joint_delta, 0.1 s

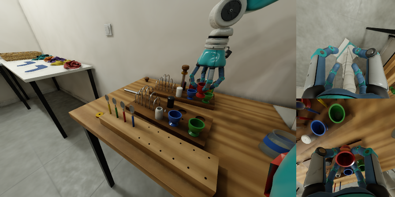R joints 83 103 -102 128 90 -63 -88, 314 -433 134, 1 0 -100, -62 78 0, 38, tips 0 -27 122, 26 0 122, 0 25 121, -26 0 122. L joints 107 82 -114 127 -81 62 49, 363 316 180, 1 -1 -100, 99 -15 1, 49, tips 0 31 123, 31 0 123, 0 -31 123, -32 0 123. Torso joints 448. Base. Head -36 30. Camera 148 -53 286, 70 -51 -50, -59 -81 0

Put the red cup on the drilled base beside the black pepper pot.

R487432504496470513482485t500513495i479500491m500481492r521500491 L500500500501500500500501t500499499i500500500m500500500r500500500 B500500500
